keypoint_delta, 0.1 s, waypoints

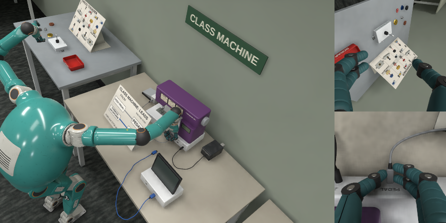R 200 1379 1146, 0 100 -1, -74 1 67, 9, tips 0 -14 145, 12 12 147, -12 12 147. L -719 1027 1668, -6 57 82, -26 -80 54, 79, tips 0 49 145, 12 -47 147, -12 -48 147. Base. Camera 1418, 9 70 71, 99 -13 0

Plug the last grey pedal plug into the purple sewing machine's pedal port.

R500500500510500491491500509t500492500i500509500m500508500 L500500500501504498499497503t500501500i500500500m500500500 B499500500
